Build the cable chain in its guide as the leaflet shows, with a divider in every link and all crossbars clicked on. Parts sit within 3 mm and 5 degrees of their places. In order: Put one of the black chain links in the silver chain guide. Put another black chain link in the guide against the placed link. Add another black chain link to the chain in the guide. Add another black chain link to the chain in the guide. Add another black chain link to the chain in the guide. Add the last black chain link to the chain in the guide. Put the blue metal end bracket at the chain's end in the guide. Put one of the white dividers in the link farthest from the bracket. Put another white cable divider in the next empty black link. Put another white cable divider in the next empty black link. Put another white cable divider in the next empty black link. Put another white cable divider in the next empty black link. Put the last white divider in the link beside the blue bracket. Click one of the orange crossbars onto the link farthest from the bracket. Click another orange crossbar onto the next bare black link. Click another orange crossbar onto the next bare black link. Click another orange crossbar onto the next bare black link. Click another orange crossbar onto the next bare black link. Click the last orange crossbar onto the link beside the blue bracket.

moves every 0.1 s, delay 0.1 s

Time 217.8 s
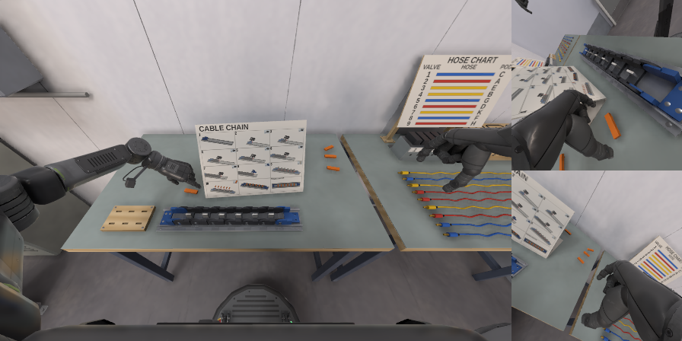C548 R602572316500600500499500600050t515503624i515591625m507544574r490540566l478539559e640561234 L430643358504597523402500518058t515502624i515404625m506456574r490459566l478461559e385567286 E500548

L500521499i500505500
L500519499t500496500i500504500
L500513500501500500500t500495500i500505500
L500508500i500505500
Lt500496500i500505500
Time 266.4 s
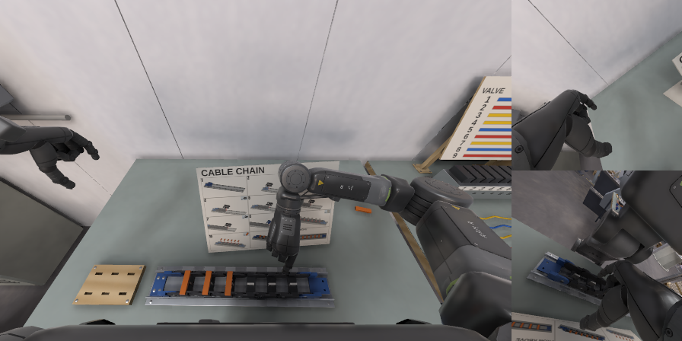C548 R529624292499600499478499402060t515496624i515598625m507543574r490540566l478539559e604581298 L401573316500600501501501400048t515497624i515410626m507457574r490460566l478461560e365553228 E500548

R558490524500519499500
R557491523500519499500
R556491524500520500500
R554491526500520500500
R552492529500521499500
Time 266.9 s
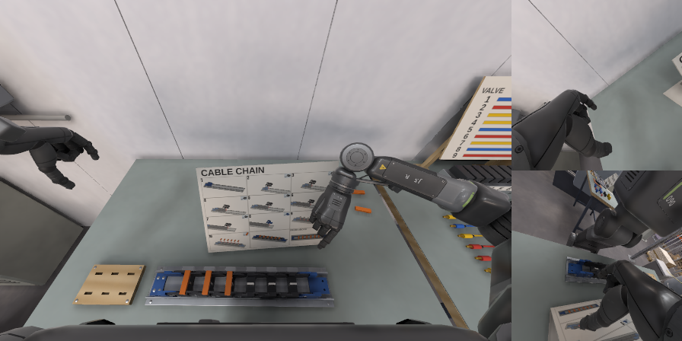C548 R555620304499600500448499414060t515496624i515598625m507543574r490540566l478539559e623573282 L401573316500600501501501400048t515497624i515410626m507457574r490460566l478461560e365553228 E500548

R551493531500521499500
R548494535500521499500
R544495539500521500500
R538497546500522499500
R531499550500521499500
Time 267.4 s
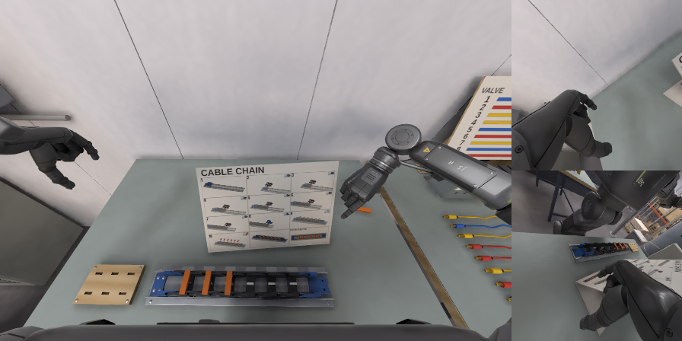C548 R581617325499600499418499443060t515496624i515598625m507543574r490540566l478539559e630567273 L401573316500600501501501400048t515497624i515410626m507457574r490460566l478461560e365553228 E500548

R518505554501521499500
R504511556501521499500
R489518555501520499500
R476522552500519499500
R466526546501518499500
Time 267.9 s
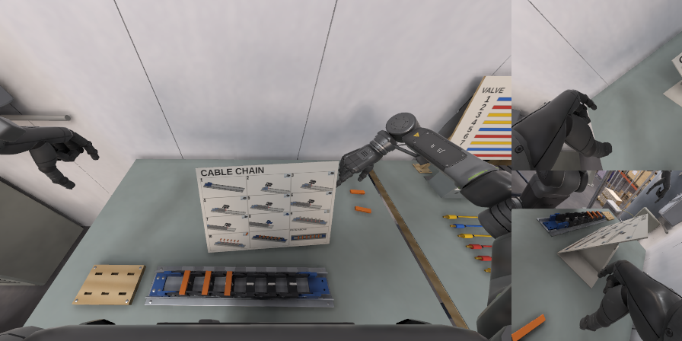C548 R582623352500600499403499477060t515496624i515598625m507543574r490540566l478539559e619571287 L401573316500600501501501400048t515497624i515410626m507457574r490460566l478461560e365553228 E500548

R461526542501518499500
R460526538501516499500
R461525534501513500500
R466523529501510500500
R471520524501508500500
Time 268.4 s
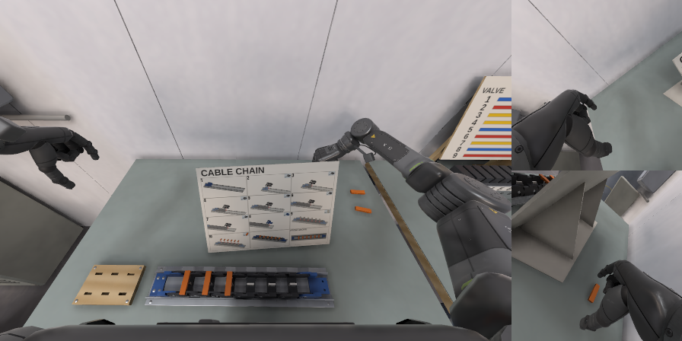C548 R565635369500600499400500501060t515496624i515598625m507543574r490540566l478539559e606576298 L401573316500600500501500400048t515497624i515410626m507457574r490460566l478461560e365553228 E500548

R479515518501506499500
R486511511501504500500
R492507506501502500500
R497505502
R499503500
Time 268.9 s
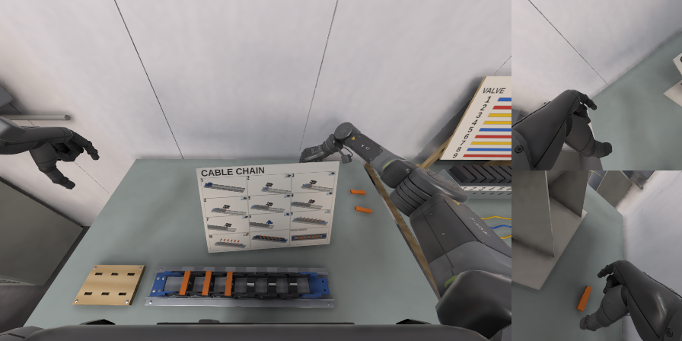C548 R556642377500600499400500509060t515496624i515598625m507543574r490540566l478539559e594580304 L401573316500600500501500400048t515497624i515410626m507457574r490460566l478461560e365553228 E500548

hold
R500500499
hold
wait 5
R501507498t500505500i500495500
R501515498501501500500
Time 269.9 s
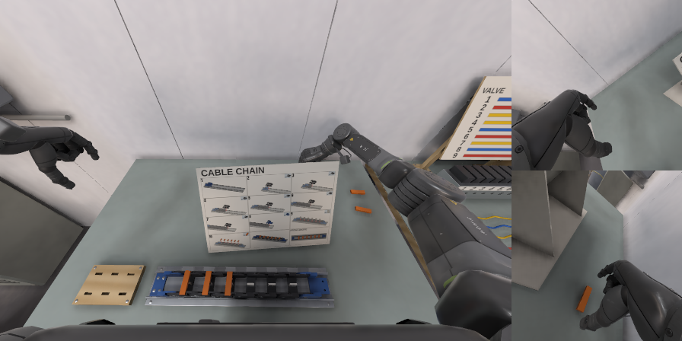C548 R556643377500600500400500509059t515496624i515598625m507543574r490540566l478539559e594580304 L401573316500600500501500400048t515497624i515410626m507457574r490460566l478461560e365553228 E500548

R501519498t500505500i500496500
R501517500t500505500i500496500
R500513499t500505500i500496500
R500507499t500505500i500496500
R501502499t500504500i500496500
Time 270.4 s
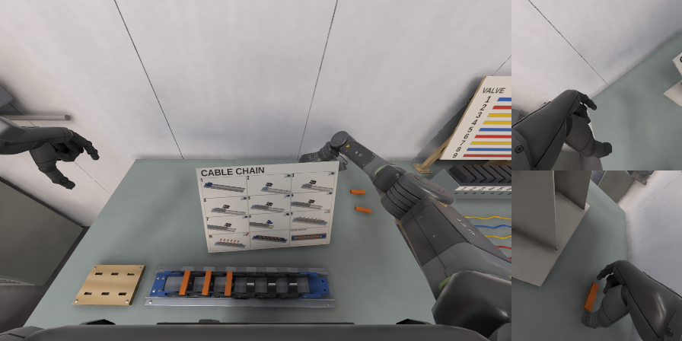C548 R556651376500600500400500510048t515504624i515590626m507543574r490540566l478539559e591583304 L401573316500600500501500400048t515497624i515410626m507457574r490460566l478461560e365553228 E500548

Rt500504500i500496500
Rt500504500i500496500
Rt500504500i500496500
Rt500504500i500495500
Rt500504500
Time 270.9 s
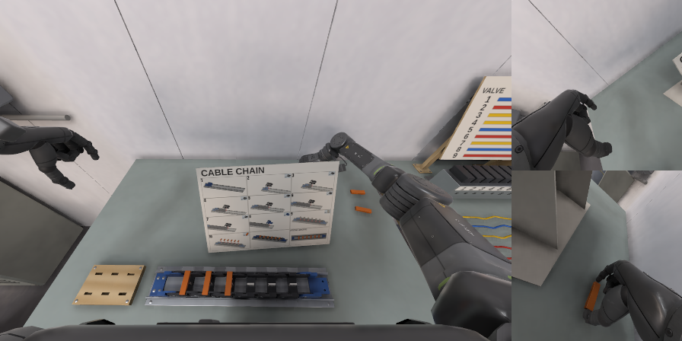C548 R556652376500600500400500510038t515510624i515584626m507543574r490540566l478539559e591584304 L401573316500600500501500400048t515497624i515410626m507457574r490460566l478461560e365553228 E500548

Ri500495500
Rt500504500i500495500
Rt501515498i501484498m500500498r500500498l501500498
Rt502526495i503474495m500500497r500500497
Rt502529494i503472494m500500497l501500497
Rt502530494i503470493m500500497r500500497
Rm500500497r500500497l500500498
Rm500500497l500500498
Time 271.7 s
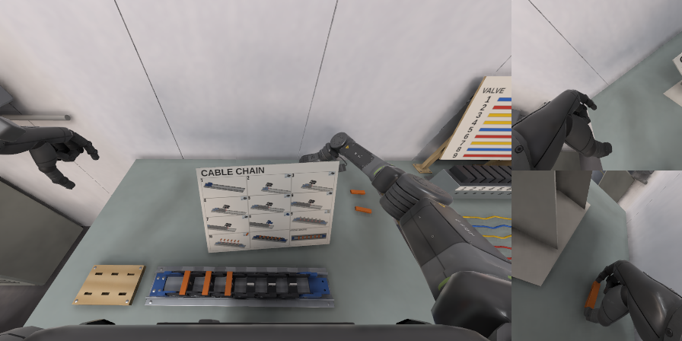C548 R556652376500600500400500510033t515514624i515580625m507543570r490540563l479539556e591584304 L401573316500600500501500400048t515497624i515410626m507457574r490460566l478461560e365553228 E500548

R501497500m500500497r500500497l500501498
R501493500
R501488499m500500497r500501497l500501498
R501484499
R501479499
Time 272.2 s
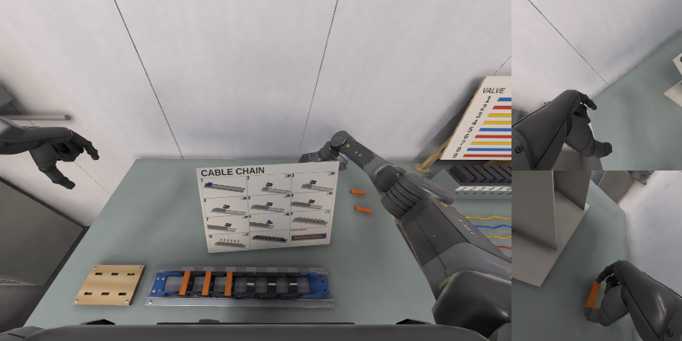C548 R556650376500600500401500510033t515513624i515580625m507544566r490540559l479541553e592583304 L401573316500600500501500400048t515497624i515410626m507457574r490460566l478461560e365553228 E500548

R501476499m500501498r500501498l500501498
R501475499
R501476499
R501482499m500501499r499502499
R501488499
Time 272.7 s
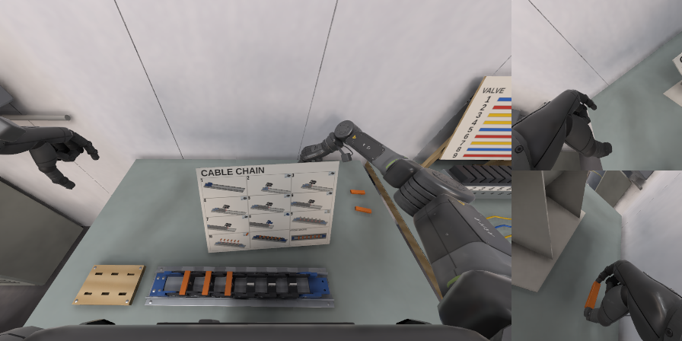C548 R556637376500600501401500510034t515513624i515580625m507545563r490542556l478542551e598578303 L401573316500600500501500400048t515497624i515410626m507457574r490460566l478461560e365553228 E500548

hold
hold
R501499499
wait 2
R504493495
R508486490
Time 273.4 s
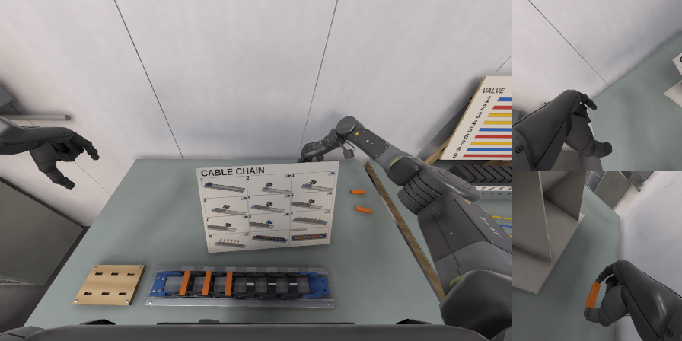C548 R556635376500600500400500510034t515513624i515580625m507545562r490543556l478542551e598577303 L401573316500600500501500400048t515497624i515410626m507457574r490460566l478461560e365553228 E500548

R517480483
R527478476
R538477468500499501500
R544477462499497501500
R542479455498492500500
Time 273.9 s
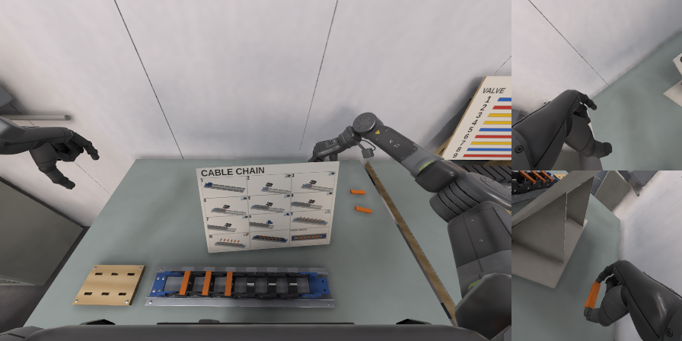C548 R569625365500600501400500509034t515513624i515580625m507545562r490543556l478542551e616572290 L401573316500600500501500400048t515497624i515410626m507457574r490460566l478461560e365553228 E500548

R534482450497488500500
R526485446496485500500
R519488443495483499500
R511490441495481499500
R504492441495480499500
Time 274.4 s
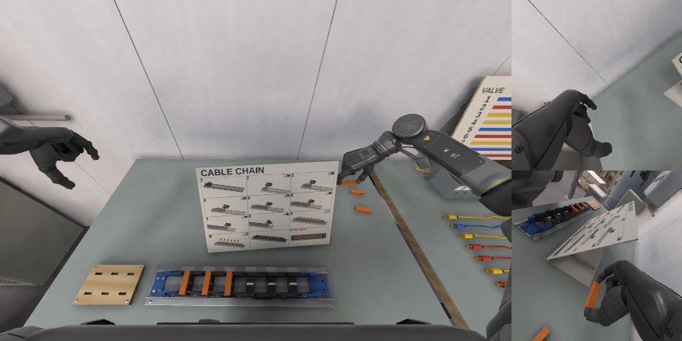C548 R584617339502600496401501486034t515513624i515580625m507545562r490543556l478542551e630567273 L401573316500600500501500400048t515497624i515410626m507457574r490460566l478461560e365553228 E500548

R493496443495479499500e512491477
R482499446495478498500e507493486
R470502451495477498500
R463505458495477498500
R456508465496477497500
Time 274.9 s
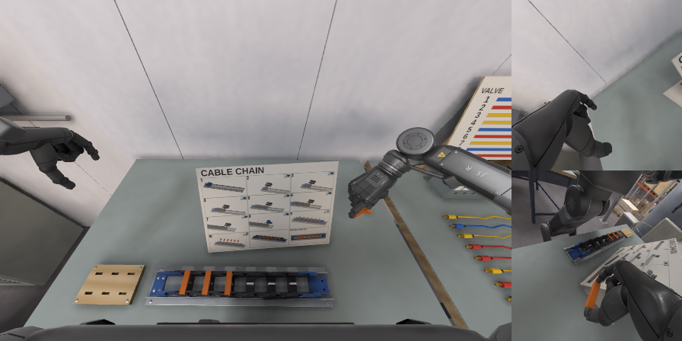C548 R576616311508599491414503450034t515513624i515580625m507545562r490543556l478542551e633565268 L401573316500600501501501400048t515497624i515410626m507457574r490460566l478461560e365553228 E500548

R452509470496477497500
R449510474496477497500
R448510477497478497500
R448511479498478496500
R448511479498478496500
